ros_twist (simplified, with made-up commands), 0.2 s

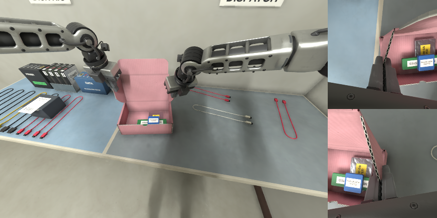R 538 -46 158, 42 17 -89, 35 -94 -2, 2. L 539 210 192, 23 -8 -97, -28 -96 1, 2. Base. Head 0 45. Camera 121 0 482, 71 0 -71, 0 -100 0

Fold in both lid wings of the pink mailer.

right_twist: {linear: {x: -0.049, y: 0.068, z: -0.025}, angular: {x: 0.01, y: -0.49, z: -1.23}}
right_gripper: {position: 0.000}
left_twist: {linear: {x: -0.059, y: -0.056, z: -0.024}, angular: {x: 0.00, y: -0.46, z: 1.17}}
left_gripper: {position: 0.000}
cmd_vel: {linear: {x: 0.000, y: 0.000}, angular: {z: 0.00}}
head: {pan: 0.00, tilt: 0.00}
